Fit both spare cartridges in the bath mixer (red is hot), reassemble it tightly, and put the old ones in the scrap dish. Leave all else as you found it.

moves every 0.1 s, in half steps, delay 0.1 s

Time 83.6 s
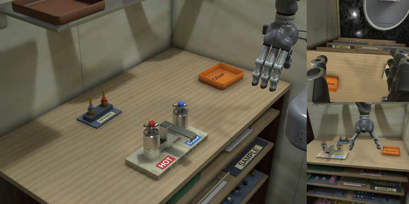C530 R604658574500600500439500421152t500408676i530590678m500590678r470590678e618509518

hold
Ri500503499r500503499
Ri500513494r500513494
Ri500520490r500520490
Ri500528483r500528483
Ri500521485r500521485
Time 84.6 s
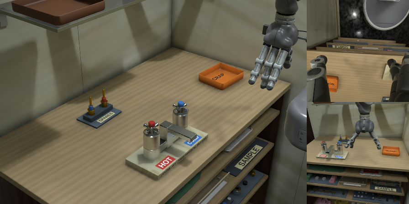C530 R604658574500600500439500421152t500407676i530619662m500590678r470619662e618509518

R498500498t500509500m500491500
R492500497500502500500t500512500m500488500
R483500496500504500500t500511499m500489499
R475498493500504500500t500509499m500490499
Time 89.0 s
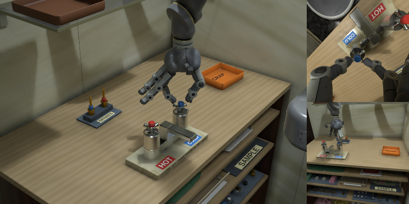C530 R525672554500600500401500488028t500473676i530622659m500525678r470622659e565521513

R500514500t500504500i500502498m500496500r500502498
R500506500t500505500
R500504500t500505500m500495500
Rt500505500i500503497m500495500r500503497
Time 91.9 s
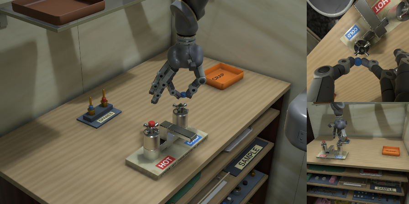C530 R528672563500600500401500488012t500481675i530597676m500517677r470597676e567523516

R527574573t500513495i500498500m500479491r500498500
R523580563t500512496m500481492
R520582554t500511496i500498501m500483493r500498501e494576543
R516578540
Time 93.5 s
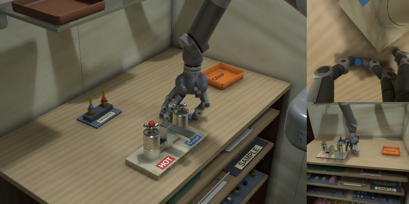C530 R535707584500600500401500488018t500478676i530595677m500520678r470595677e566557537

Rt500493500i500515492m500505499r500515492
Rt500493500i500520488m500504500r500520488
Rt500494500i500521487r500521487
R500488498i500516489r500516489
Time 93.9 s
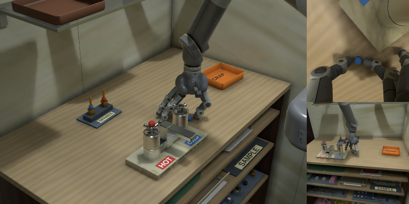C530 R535707584500600500401500488028t500473676i530609668m500524678r470609668e566557537

R500468498t500496500i500511492m500502500r500511492
R494440487t500500501i500506494r500506494
R488416469t500502500i500503497r500503497
R481408450i500503497r500503497
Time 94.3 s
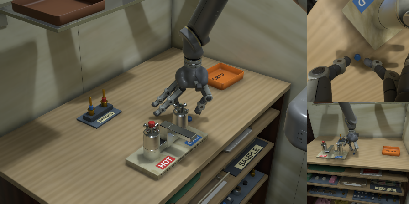C530 R535698582499600500401499488033t500470676i530621660m500526678r470621660e567550535

R477412439i500503497r500503497
R474420431
R471424427
R473436427i500503497r500503497
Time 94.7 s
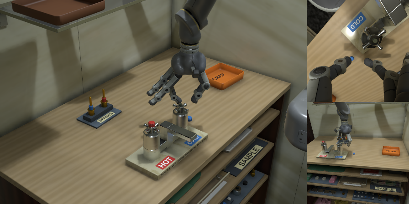C530 R530679568499600501401499488032t500471676i530619662m500526678r470619662e567532524

R476450433i500503497r500503497
R481472450i500503497r500503497
R488492471i500503497r500503497
R494502487i500503497r500503497
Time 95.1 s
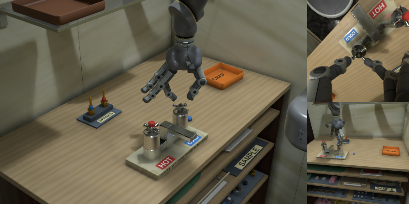C530 R525670555499600501401500488031t500471676i530617663m500526678r470617663e566521513

R497502496
Ri500505496r500505496
Ri500506495r500506495
Ri500505496r500505496
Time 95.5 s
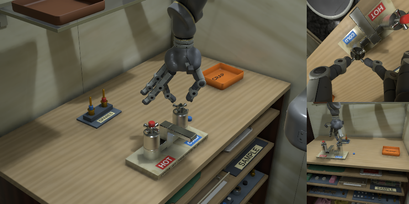C530 R525670554500600500401500488031t500471676i530617664m500526678r470617664e565521512

R500510500i500505496r500505496
R500524500i500505496r500505496
R500534500500500498500i500505496r500505496
R500534500
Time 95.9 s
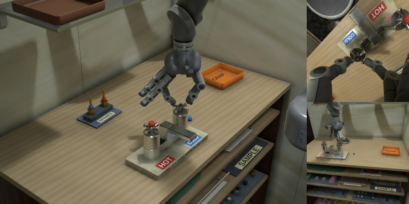C530 R525674554500600500401500488031t500471676i530622659m500526678r470622659e564523513

R500528500
R500516500t500501500m500499500
R500508500t500505500m500495500
R500504500
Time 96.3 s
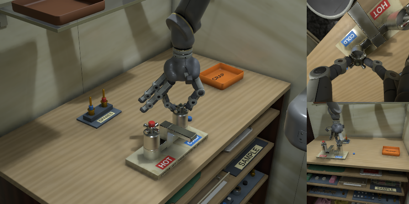C530 R525679555501600500401501488031t500472676i530623659m500526678r470623659e562527515

Rt500505500m500495500
Rt500505500m500495500
Rt500505500
Rt500509497i500501499m500486495r500501499
Rt500520491i500497502m500468484r500497502
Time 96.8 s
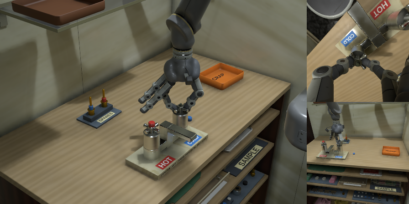C530 R525679555500600500401500488020t500477676i530623659m500520678r470623659e561527515

R500488500t500526487i500493506m500460477r500493506
R500470500t500523489i500492507m500466482r500492507
R500448500i500494505m500466483r500494505
R498434502i500494504r500494504
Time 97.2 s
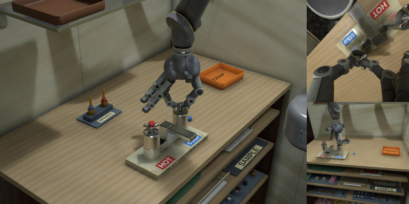C530 R525676555500600500401500488015t500480675i530615665m500518677r470615665e562525514

R492444511t500522491
R481470525
R469512541
R463554552i500503498m500467483r500503498
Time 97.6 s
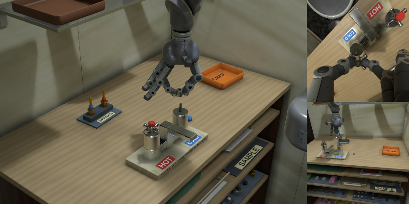C530 R523665557500600500401500488015t500480675i530605672m500518677r470605672e566520511

R463578554t500521491m500467484
R465586551
R468588545m500468484
R471590540t500520491
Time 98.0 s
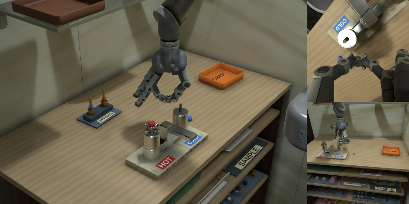C530 R514680568501600499401501488015t500480675i530605672m500518677r470605672e558537521

R477584534m500468485
R484574527
R488560518
R492548511
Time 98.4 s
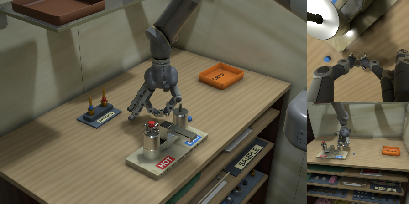C530 R509698576501600499401501488015t500480675i530605672m500518677r470605672e553556527

R495534507t500519492m500470485
R499520504t500517493m500473487
R500510500t500508497i500501499m500487495r500501499
Rt500499500i500501500m500500501r500501500
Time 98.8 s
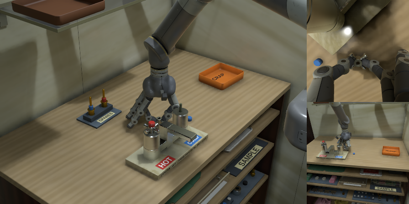C530 R508707577501600500401501488015t500480675i530605672m500518677r470605672e552564529

R500500500500500502500t500498500m500501500
Rt500497500i500502499m500502500r500502499
Rt500497500m500503499
Rt500495500i500507495m500505500r500507495
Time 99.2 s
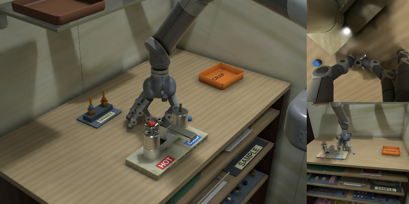C530 R508707577500600500401500489020t500477675i530605672m500521678r470605672e552564529

Rt500495500i500511493m500505500r500511493
Rt500497500i500514490r500514490
R500488500i500510492r500510492
R502470498i500507494r500507494
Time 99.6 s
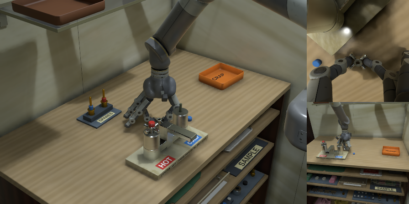C530 R508707577500600500401500488030t500472675i530615665m500526678r470615665e552564529

R508444489i500506495r500506495
R515422478t500497500i500505496m500502500r500505496e508420475
R523412466t500489500m500511500
R532414455t500487500m500513500
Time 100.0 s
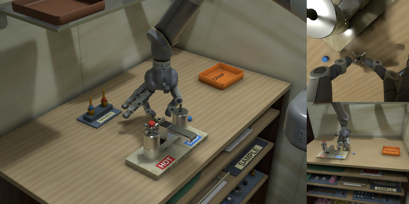C530 R509695575499600500401499488031t500472675i530624658m500526678r470624658e554552526

R541422446
R544428439
R542440439
R537454446
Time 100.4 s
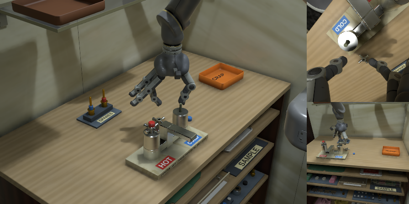C530 R519676562499600501401499488056t500459676i530624658m500539678r470624658e562527516

R529470460
R518482473
R508492487
hold
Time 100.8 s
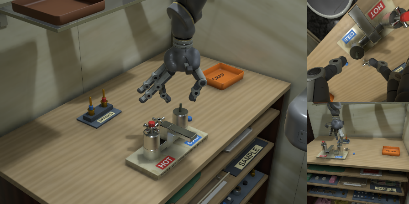C530 R524670555499600500401499488057t500459676i530624658m500539678r470624658e565521512

hold
R500516502
R500532500
R500548500
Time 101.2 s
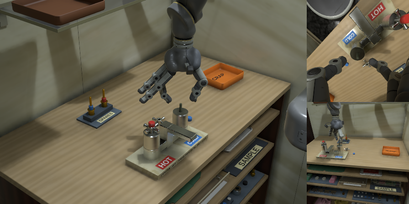C530 R525671555500600500401500488057t500459676i530624658m500539678r470624658e564522513

R500554500
R500550500
R500540500
R500526500502500500500
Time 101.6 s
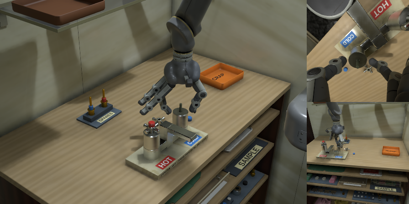C530 R525682555500600499401500489057t500459676i530624658m500539678r470624658e561529517

R500514500t500504500m500496500
R500506500m500495500
Rt500505500m500495500
Rt500505500m500495500
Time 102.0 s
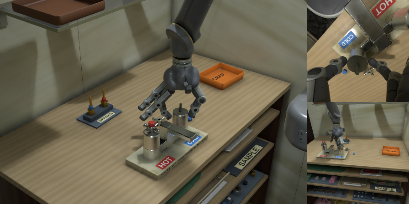C530 R524686555500600500401500488053t500461676i530624658m500537678r470624658e559532518

R500500500t500500501m500499500
Rt500512497i500499501m500480494r500499501
Rt500525492i500495504m500461485r500495504
R500498500t500531489i500491507m500456480r500491507
R500482500t500528490i500492507m500460483r500492507
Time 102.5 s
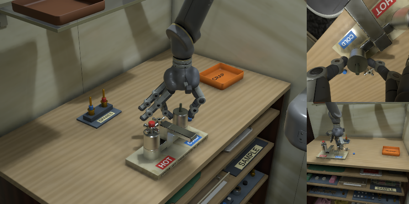C530 R525686555500600500401500489045t500464676i530622659m500532677r470622659e559532518

R500460498t500526491i500492506m500462485r500492506
R500434500t500524493i500492505m500465487r500492505
R500414500t500523494i500492505m500466488r500492505
R500414500t500522493i500492505m500467488r500492505
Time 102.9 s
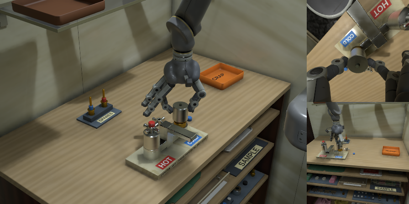C530 R524678555500600500401500489044t500465675i530611668m500532677r470611668e562526515

R496426501t500521494i500492505m500468489r500492505
R475456506i500492504m500469489r500492504
R451486511t500520495m500470490
R430522516i500496502r500496502
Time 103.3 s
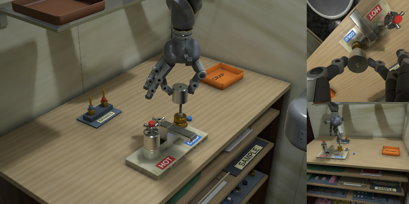C530 R521663555500600500401500488044t500465675i530600674m500532677r470600674e565519509

R420550518t500519495i500495502m500471491r500495502
R422570517
R430578516m500472491
R437582513t500518495m500473491
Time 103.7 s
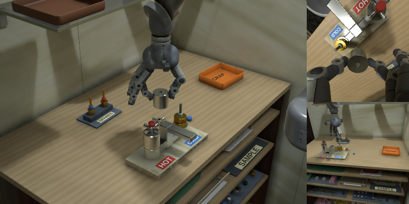C530 R506672558501600500401501489045t500465675i530595676m500532678r470595676e555530513

R445584512
R459578510t500517496m500474492
R473570506
R484558504
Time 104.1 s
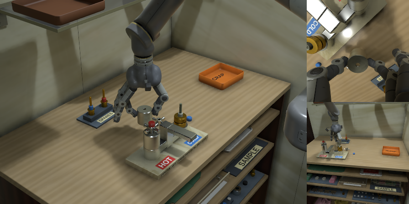C530 R494690561501600500401501489045t500465676i530594676m500533678r470594676e546549517

R492546501
R496530501m500475492
R498518500t500512497m500481495
Rt500504499m500493499
